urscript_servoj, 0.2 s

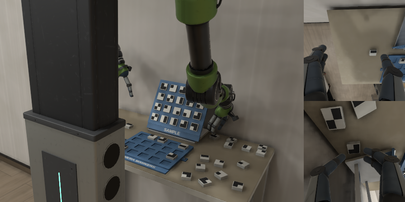R joints -6 22 57 -4 -37 -150, 671 -124 49, 7 26 -96, -96 27 0, 43, tips 0 -31 145, 12 30 146, -12 30 146. L joints 25 36 54 36 -111 65, 613 400 158, -1 0 -100, -13 -99 0, 126, tips 0 75 145, 12 -74 147, -12 -74 147. Torso joints 775. Base. Camera -629 -540 632, 81 49 -32, 52 -85 3
servoj([-0.1130, 0.3877, 1.0004, -0.0782, -0.6445, -2.6128]) # right
rq_move(168) # right
set_thumb([0.000, -0.031, 0.145]) # right
set_index([0.012, 0.030, 0.146]) # right
set_middle([-0.012, 0.030, 0.146]) # right
servoj([0.4321, 0.6330, 0.9474, 0.6210, -1.9306, 1.1319]) # left
rq_move(0) # left
set_thumb([0.000, 0.075, 0.145]) # left
set_index([0.012, -0.074, 0.147]) # left
set_middle([-0.012, -0.074, 0.147]) # left
set_torso([0.775])
set_base([0.000, 0.000, 0.0000])

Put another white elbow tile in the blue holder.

servoj([-0.1125, 0.3871, 1.0004, -0.0731, -0.6407, -2.6158]) # right
rq_move(167) # right
set_base([0.000, 0.000, 0.0002])
